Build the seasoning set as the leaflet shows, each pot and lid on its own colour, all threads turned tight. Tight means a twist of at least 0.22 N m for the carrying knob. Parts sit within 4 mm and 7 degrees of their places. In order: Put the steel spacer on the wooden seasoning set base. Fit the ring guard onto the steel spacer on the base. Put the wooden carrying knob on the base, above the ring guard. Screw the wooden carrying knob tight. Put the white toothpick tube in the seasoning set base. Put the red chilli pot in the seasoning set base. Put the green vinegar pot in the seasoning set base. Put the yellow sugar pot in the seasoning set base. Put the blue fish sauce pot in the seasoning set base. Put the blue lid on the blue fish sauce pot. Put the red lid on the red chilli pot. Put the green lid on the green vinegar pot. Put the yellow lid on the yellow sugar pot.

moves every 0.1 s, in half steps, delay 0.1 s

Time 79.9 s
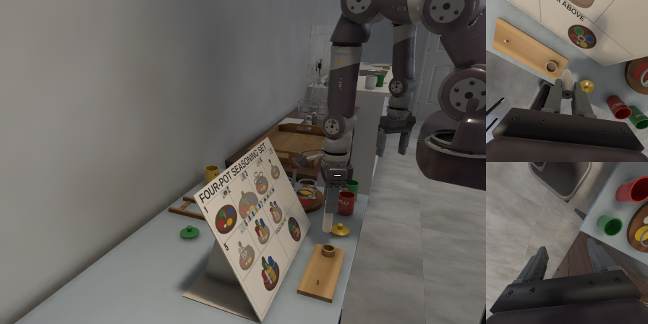C523 R623615532500600501403500475076e623489532 L555625457500600500504500600023e563499450

L505484609
L505488609
L506490611
L504492612502498499500
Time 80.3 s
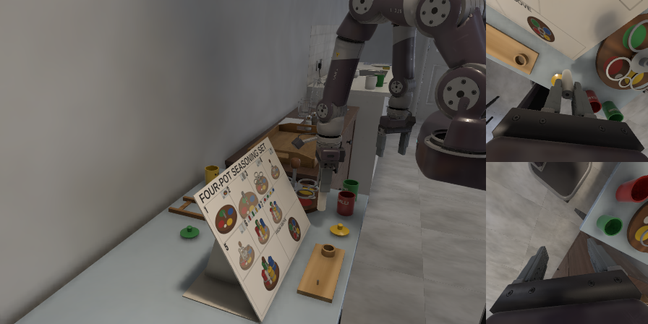C523 R623615532500600500403500475076e623489532 L556622481500600499503501600023e570500461

L503496610
L503498610
L504504603
L503510592
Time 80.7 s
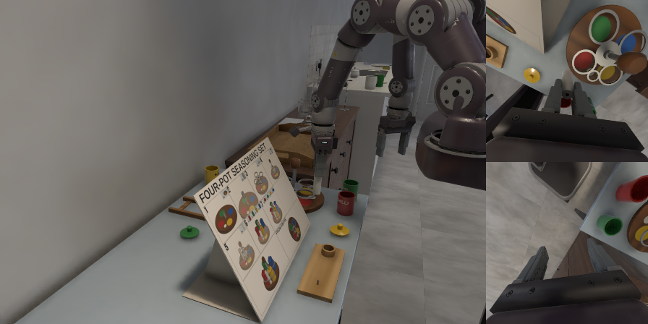C523 R623615532500600500403500475076e623489532 L557621502500600499503501600023e574506471

L501516566
L502520539
L501514515
L499504503
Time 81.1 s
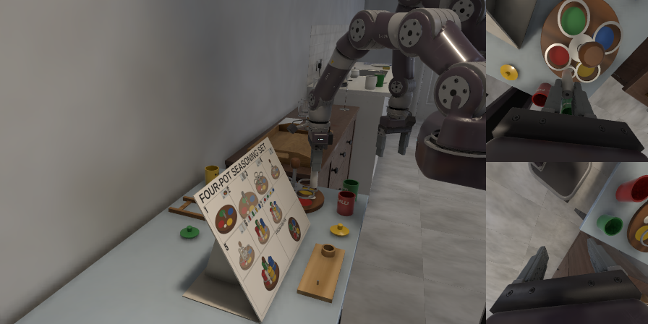C523 R623615532500600500403500475076e623489532 L558625520501600499503501600023e576515478

hold
hold
L499504498
L500510500
